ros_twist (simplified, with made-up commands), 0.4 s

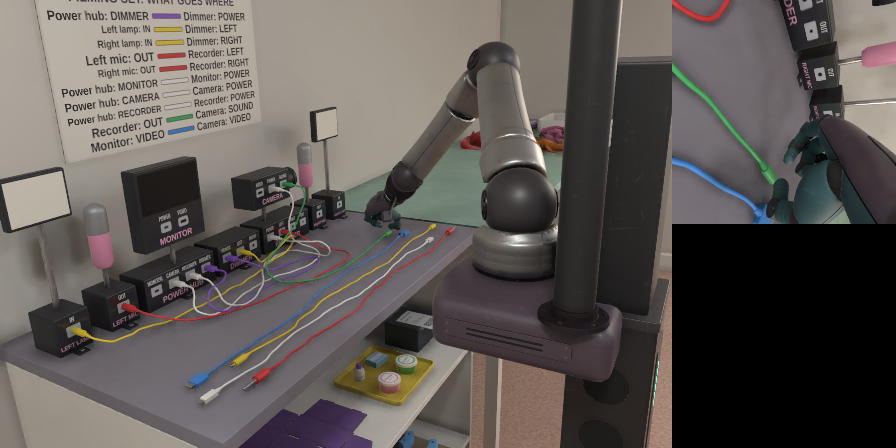R 538 -443 24, 1 -57 -82, 100 2 1, 9, tips 18 30 106, 18 64 108, 6 43 75, -10 40 66, -21 39 60. Base. Camera -188 905 519, 53 -80 -30, -84 -54 -5

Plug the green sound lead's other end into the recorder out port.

twist: {linear: {x: 0.002, y: 0.002, z: -0.020}, angular: {x: 0.00, y: 0.02, z: -0.01}}
gripper: {position: 0.009}
thumb: {thumb_x: 0.000, thumb_y: 0.000, thumb_z: 0.000}
index: {index_x: 0.000, index_y: 0.000, index_z: 0.000}
middle: {middle_x: 0.000, middle_y: 0.000, middle_z: 0.000}
ring: {ring_x: 0.000, ring_y: 0.000, ring_z: 0.000}
little: {little_x: 0.000, little_y: 0.000, little_z: 0.000}
cmd_vel: {linear: {x: 0.000, y: 0.000}, angular: {z: 0.000}}
